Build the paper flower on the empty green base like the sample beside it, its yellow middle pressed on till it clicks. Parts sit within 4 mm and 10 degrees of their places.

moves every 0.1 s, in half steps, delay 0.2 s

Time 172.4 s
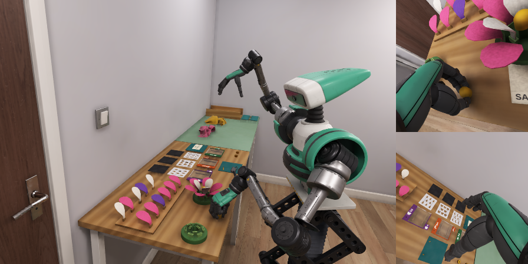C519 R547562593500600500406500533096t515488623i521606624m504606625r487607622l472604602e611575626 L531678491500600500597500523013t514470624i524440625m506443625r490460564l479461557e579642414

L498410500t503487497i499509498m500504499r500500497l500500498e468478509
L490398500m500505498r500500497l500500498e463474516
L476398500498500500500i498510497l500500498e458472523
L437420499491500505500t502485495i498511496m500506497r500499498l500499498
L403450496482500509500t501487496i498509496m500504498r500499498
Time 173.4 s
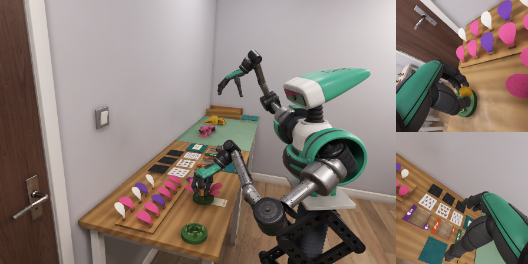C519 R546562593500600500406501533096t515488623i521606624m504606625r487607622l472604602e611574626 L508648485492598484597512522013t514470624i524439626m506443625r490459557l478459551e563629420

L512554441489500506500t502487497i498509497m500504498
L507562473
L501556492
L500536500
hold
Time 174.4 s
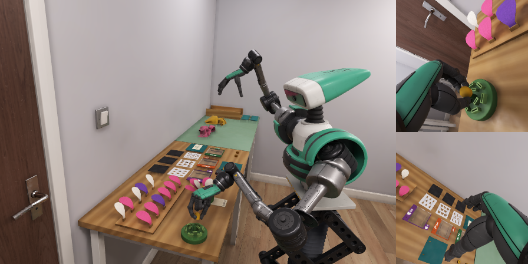C519 R547562593500600500406500533096t515488623i521606624m504606625r487607622l472604602e611575626 L507662466484594470595523519014t515470625i524439626m506443625r490457556l478458551e571629406

L499508482509502506500
L498506488
L497506491
L495506495
L495506495
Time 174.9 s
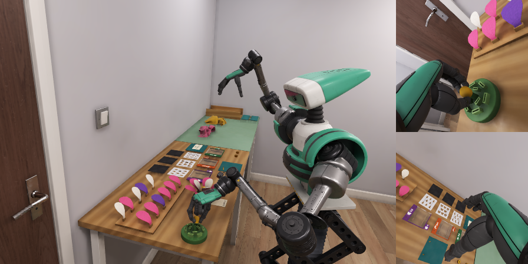C519 R547562592500600500406500533096t515488623i521606624m504606625r487607622l472604602e611575626 L506664462479595476595526519014t515470625i524439626m506443625r490457556l478458551e576629400

L497504493
L497504493
L497502495
L497502495502500500500
L495502493514500492500t502486496i498510497
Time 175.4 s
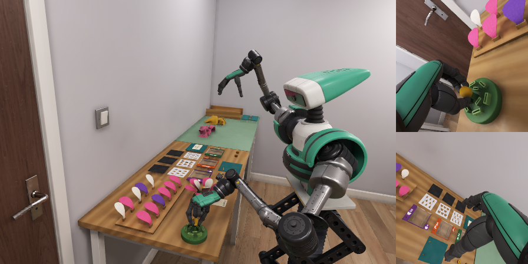C519 R546562593500600500406500533096t515488623i521606624m504606625r487607622l472604602e611575626 L505665461479595476595526519013t515470625i524439626m506443625r490457556l478458551e577628400

L493502491525498484500t502484495i498511496e510484479
L492502488530498479500t503482494m500505498
L494500489532500479500t503481494i498512496
L495500491527500482500
L497500495520500487500
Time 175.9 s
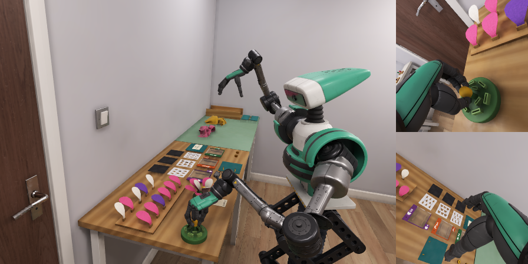C519 R547562593500600500406500533096t515488623i521606624m504606625r487607622l472604602e611575626 L504666460488599490596514523013t514470624i524440626m506443625r490457556l478458551e578626396

L496500497
Lt503487496i498509496m500503499
hold
L500498500500500500500
Lt502490497i498507498m500502499
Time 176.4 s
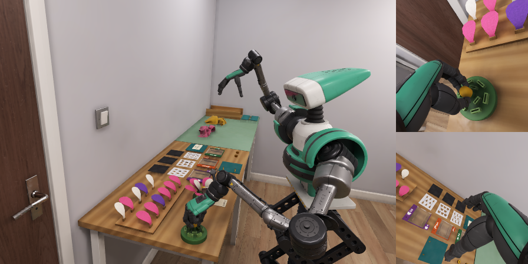C519 R547562593500600500406500533096t515488623i521606624m504606625r487607622l472604602e611575626 L504666460497600505597501524013t514470624i524440626m507443625r490457556l478458551e580625394

Lt500496500i499502500m500501500
L500500500t500501500i500499500m500499500
Lt500501500m500498500
Lt500501500i500498500m500498500
Lt500502500i500498500m500497500
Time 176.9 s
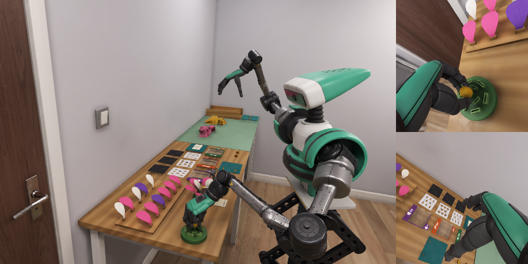C519 R546562593500600500406500533096t515488623i521606624m504606625r487607622l472604602e611575626 L504666460497600505597501524015t515471625i524439626m507443625r490457556l478458551e580625394

Lt500505500i500494500m500493500r500501501l500501501
Li500495500m500492500r500503503l500500503
Lt501501500r500502506l500501503
Lr500501504l501502506
L500496500t501498500r500500503
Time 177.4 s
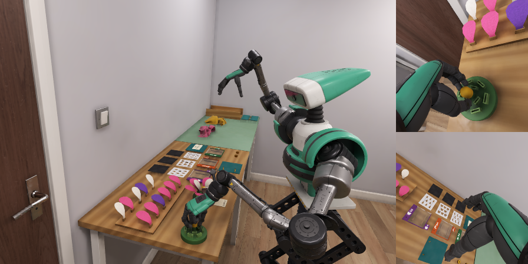C519 R546562593500600500406500533096t515488623i521606624m504606625r487607622l472604602e611575626 L504666460497600505597501524026t514476625i524433625m507435625r490459557l478459552e580625394

L500486500498500498500r500500502l500500503
L498474500494500497500r500500502l500500502
L492470501492500497500r500500502
L486474502494500497500r500500502
L478484500r500500502
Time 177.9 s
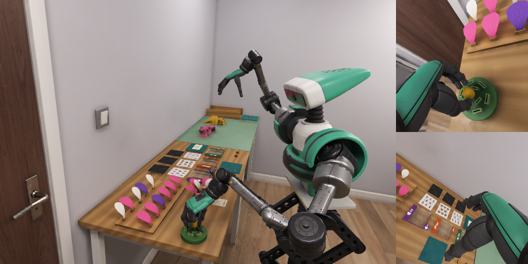C519 R546562593500600500406500533096t515488623i521606624m504606625r487607622l472604602e611575626 L504664459499600503597501524027t515475625i524432625m507433625r490460563l478460558e579624394

L474494500
L482498499
hold
L500500500500500500500
L500500500
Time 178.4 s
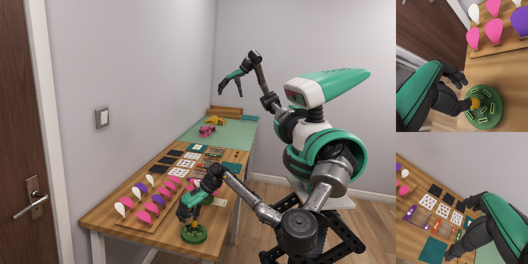C519 R546562593500600500406500533096t515488623i521606624m504606625r487607622l472604602e611575626 L499660459500600501597500524027t515474625i524432625m507433625r491460565l479461559e575623397

hold
L500502500
L500506502
L500508502
L500512500
L500516500
L500520500
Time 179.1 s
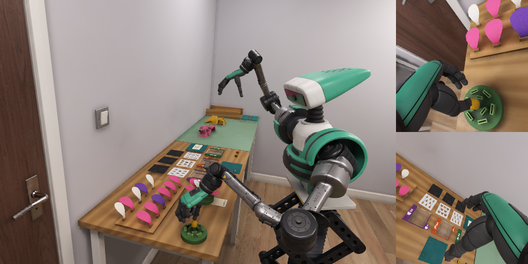C519 R547562593500600500406500533096t515488623i521606624m504606625r487607622l472604602e611575626 L499660460500600501597500524027t515475625i524432625m507433625r491460565l479461559e575624397

L500522498
L500524498t501499500
L500528498t502499500
L500532498
L500536498
